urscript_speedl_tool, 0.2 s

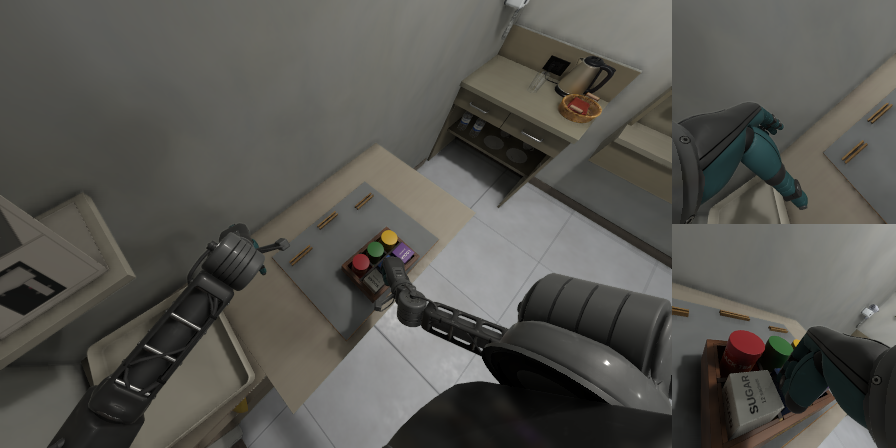R 165 825 263, -9 96 28, -1 -28 96, 0, tips 21 44 80, 17 47 124, 6 43 74, -10 40 66. L -210 571 229, 0 100 0, 55 0 -83, 96, tips 15 12 123, 21 -106 124, 4 -106 125, -13 -107 122. Base. Camera 928, 0 88 47, 100 0 0

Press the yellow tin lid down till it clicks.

speedl(in_tool([0.007, 0.011, -0.075, 0.00, 0.00, 0.00]), a=5) # right
rq_move(255) # right
set_thumb([0.000, 0.000, 0.000]) # right
set_index([0.000, 0.000, 0.000]) # right
set_middle([0.000, 0.000, 0.000]) # right
set_ring([0.000, 0.000, 0.000]) # right
speedl(in_tool([0.000, 0.000, 0.000, 0.00, 0.00, 0.00]), a=5) # left
rq_move(0) # left
set_thumb([0.000, 0.000, 0.000]) # left
set_index([0.000, 0.000, 0.000]) # left
set_middle([0.000, 0.000, 0.000]) # left
set_ring([0.000, 0.000, 0.000]) # left
set_base([0.000, 0.000, 0.00])
